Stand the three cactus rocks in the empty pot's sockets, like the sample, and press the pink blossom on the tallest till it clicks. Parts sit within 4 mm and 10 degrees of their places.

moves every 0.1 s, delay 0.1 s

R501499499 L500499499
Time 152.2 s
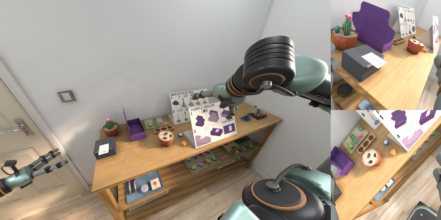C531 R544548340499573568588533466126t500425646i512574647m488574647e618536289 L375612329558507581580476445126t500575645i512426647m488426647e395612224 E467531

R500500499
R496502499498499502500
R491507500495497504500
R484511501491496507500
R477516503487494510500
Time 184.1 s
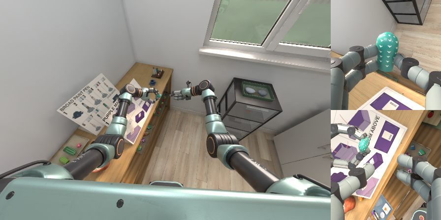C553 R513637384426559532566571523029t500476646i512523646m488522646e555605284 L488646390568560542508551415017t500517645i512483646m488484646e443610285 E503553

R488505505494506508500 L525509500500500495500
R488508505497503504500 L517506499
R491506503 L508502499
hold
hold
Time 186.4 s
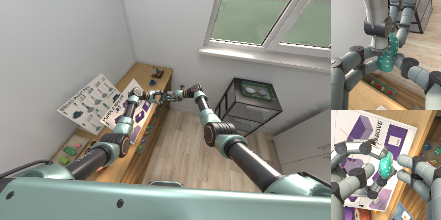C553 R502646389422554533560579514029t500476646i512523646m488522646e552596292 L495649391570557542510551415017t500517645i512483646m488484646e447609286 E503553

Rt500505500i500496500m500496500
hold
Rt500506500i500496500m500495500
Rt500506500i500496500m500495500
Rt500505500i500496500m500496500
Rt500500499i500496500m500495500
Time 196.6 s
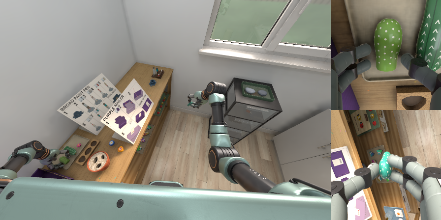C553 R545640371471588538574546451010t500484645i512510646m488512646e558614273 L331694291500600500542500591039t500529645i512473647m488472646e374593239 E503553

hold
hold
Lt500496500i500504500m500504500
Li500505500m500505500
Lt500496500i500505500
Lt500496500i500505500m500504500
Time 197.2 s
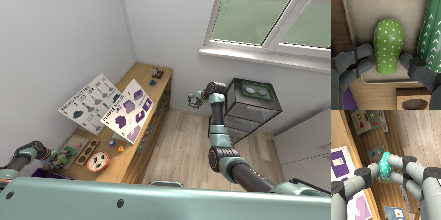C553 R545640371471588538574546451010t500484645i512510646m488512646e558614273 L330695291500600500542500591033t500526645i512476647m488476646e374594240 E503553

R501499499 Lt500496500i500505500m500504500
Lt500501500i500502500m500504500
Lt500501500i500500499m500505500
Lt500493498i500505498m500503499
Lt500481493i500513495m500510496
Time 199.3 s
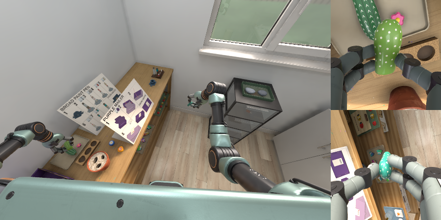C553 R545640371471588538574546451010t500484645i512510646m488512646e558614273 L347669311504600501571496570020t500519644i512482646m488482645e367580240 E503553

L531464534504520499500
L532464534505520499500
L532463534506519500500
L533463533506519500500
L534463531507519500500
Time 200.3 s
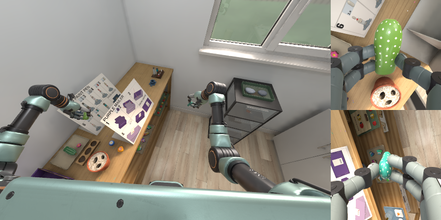C553 R545640371471588539574546451010t500484645i512510646m488512646e557614273 L380633346511598517599487508020t500519644i512482646m488482645e375589258 E503553

L543469526510517498500
L545471525510517498500
L546476524510518498500
L548479524510518498500
L551483524511518498500
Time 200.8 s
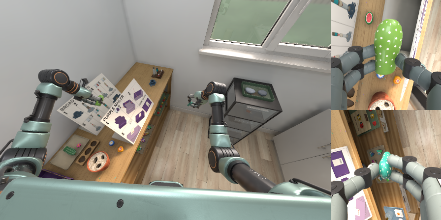C553 R544640371471588538574546451010t500484645i512510646m488512646e557614273 L403619359522593529596485475020t500520644i512482646m488482645e387597271 E503553

L553487523511517498500
L554493520510517499500
L554498518509517500500
L555505517508518502500
L555510515507517503500
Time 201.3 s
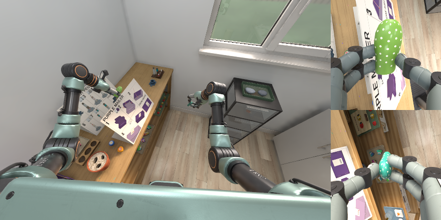C553 R544640371471588539574546451010t500484645i512510646m488512646e557614272 L430616371533587536583491444020t500520644i512482646m488482645e409605282 E503553

L553513511507516504500
L550515507506515504500
L539513503504512504500
L526508501502508503500
L512503500502504502500
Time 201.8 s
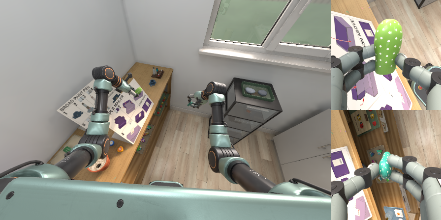C553 R544640371471588538574546451010t500484645i512510646m488512646e557614272 L454623376537587534566502425020t500520644i512482646m488482645e429610285 E503553

hold
hold
hold
hold
hold
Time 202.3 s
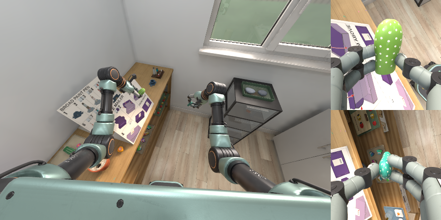C553 R544640371471588538574546451010t500484645i512510646m488512646e557614272 L456624376536586535564504423020t500520644i512482646m488482645e431610285 E503553

L500499498
hold
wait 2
B497498504
B489494516
B477487534
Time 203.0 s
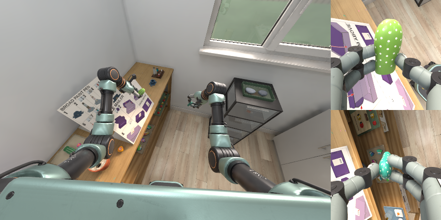C553 R544641370471588538574545451010t500484645i512510646m488512646e557614271 L456624375536587534564503423020t500520644i512482646m488482645e431610283 E503553

B465480550
B456474563
B451471570
B451470570
B454472567
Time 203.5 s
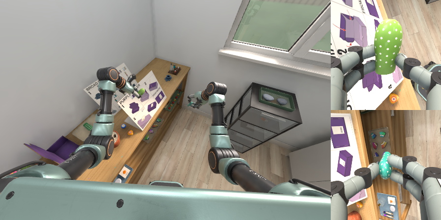C553 R545640371472588539574546451010t500484645i512510646m488512646e558615273 L456623376537586535564504423020t500520644i512482646m488482645e431611286 E503553

B461476557
L502501504499500500500 B471483543
B482489527
B494496512
B501500508
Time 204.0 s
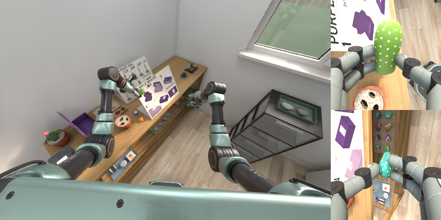C553 R544640372471588539574546451010t500484645i512510646m488512646e556614275 L455624377537586534564503423020t500520644i512482646m488482645e430610287 E503553

B502501516
B500501529
B499501540
B499500549
B499500558
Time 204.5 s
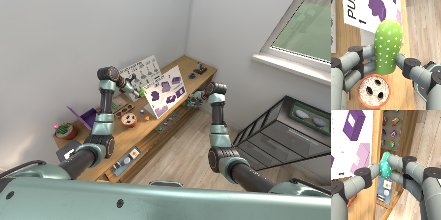C553 R544640370471588539574546451010t500484645i512510646m488512646e557615272 L455624375537587534564503423020t500520644i512482646m488482645e430610285 E503553

L500499499 B499500566
B500501572
B500501578
B500501580
B500500584
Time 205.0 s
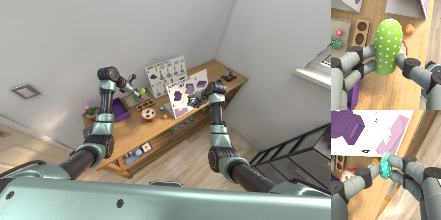C553 R544641371471588538574546451010t500484645i512510646m488512646e557614272 L455624376537587534564503423020t500520644i512482646m488482645e430610284 E503553

B500500584
Lt500474488i500523490m500519493 B500501584
B500501582
B500501580
B499500575
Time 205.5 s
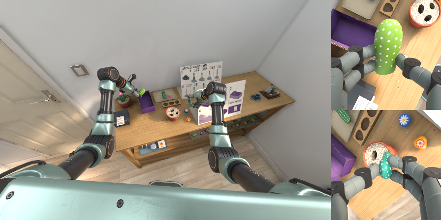C553 R544640371471588538574546451010t500484645i512510646m488512646e557614272 L455624376537587534564503423020t500520644i512482646m488482646e430610285 E503553

B499501568
B500500561
B500500552
B500500543
B500501533
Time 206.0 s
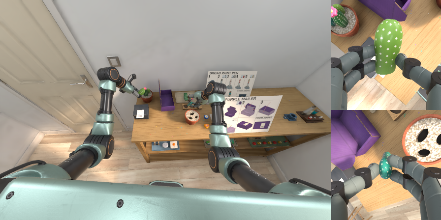C553 R544640371472588538574546451010t500484645i512510646m488512646e557614272 L456624376537587534564503423020t500520644i512482646m488482646e431610285 E503553

R501499499 B500500522
B500500512
hold
hold
hold
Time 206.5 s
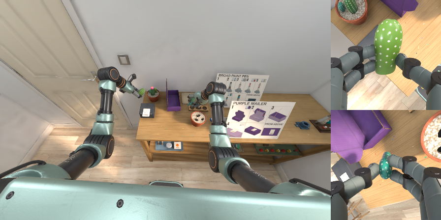C553 R544640371471588538574546451010t500484645i512510646m488512646e557614272 L456624376537587534564503423020t500520644i512482646m488482646e431610285 E503553

hold
hold
R506503497498502499500
R515508495495504498500
R527515493491507496500
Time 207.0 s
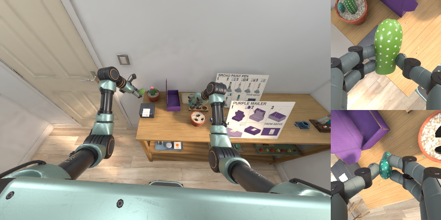C553 R547642370474589536574543448010t500484645i512510646m488512646e559614273 L456624376537587534564503423020t500520644i512482646m488482646e431610285 E503553

R535520491488510495500
R541524489485512495500
R542524489485512495500
R540522488485511494500t500517493i500485493m500482492
R534520489487510495500
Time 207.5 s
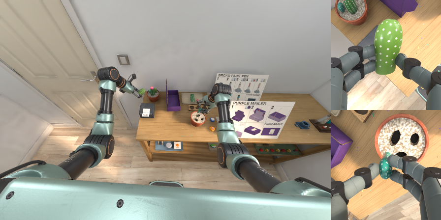C553 R567654365487598517564521427010t500484645i512510646m488512646e567611276 L455624376537587534564503423020t500520644i512482646m488482646e430610285 E503553

R521520492492507497500t500520491i500483492m500480490
R508518496497503498500t500518493i500485493m500483492
R501511497
hold
R499499498500500500500
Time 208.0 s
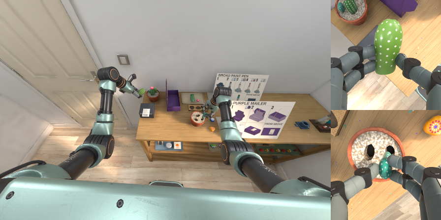C553 R572662363491599510560514421010t500484645i512510646m488511646e569610277 L455624376537587534564503423020t500520644i512482646m488482646e430610285 E503553

hold
R500500499
R500504499502500499500
R499508499503499498500
R499511499503499499500
R499511499
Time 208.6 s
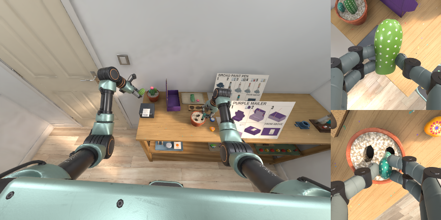C553 R572665363492599512561514422010t500484645i512510646m488511646e568611276 L455624376537587534564503423020t500520644i512482646m488482646e430610285 E503553

R500508498
hold
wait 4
R500498499
R499498499
hold
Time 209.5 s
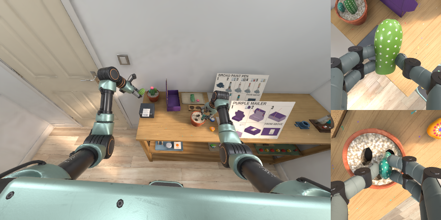C553 R572667363492599513561515422010t500484645i512510646m488511646e568612275 L455624376537587534564503423020t500520644i512482646m488482646e430610285 E503553

hold
Lt500475488i500524489
hold
R500500499
R501502499501500499500
R501503498
R501504498
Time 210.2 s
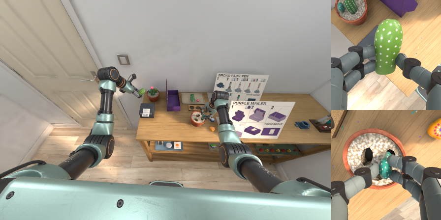C553 R572668363493599514561515422010t500484645i512510646m488511646e568612275 L455624376537587534564503423020t500520644i512483645m488482646e430610285 E503553

R500505498501500500500
R500505499t500519491m500482491
R500499499t500522489i500483492m500480490
Rt500524488i500481491m500479489
hold
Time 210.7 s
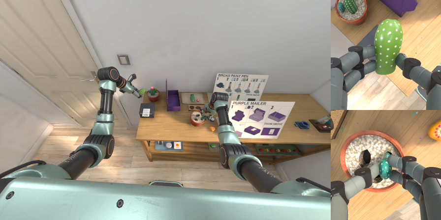C553 R572669363493599515561516423009t500484645i512510646m488511646e568612275 L455624376537587534564503423020t500520644i512483645m488482646e431610286 E503553

hold
hold
hold
R500496498t500522490i500483492m500480491
R500495498t500518492i500486493m500483492
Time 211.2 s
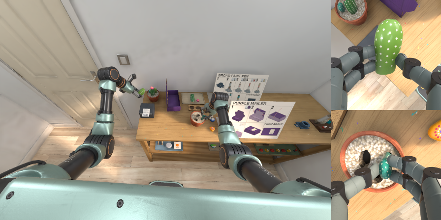C553 R572669363493599514561516422009t500484645i512510646m488511646e568612275 L455624376537587534564503423020t500520644i512483645m488482646e430610285 E503553

R500495499
R500496499
R500496499
hold
hold
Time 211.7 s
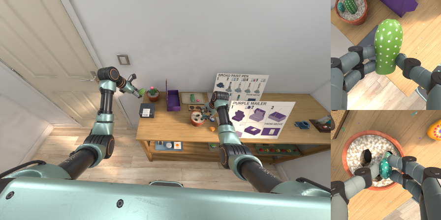C553 R572668363493599515561516423009t500484645i512510646m488511646e568612275 L455624376537587534564503423020t500520644i512483645m488482646e430610285 E503553

hold
R500500499499499500500
R499502499498498499500
R498503500498498499500
R498504499
R500504499
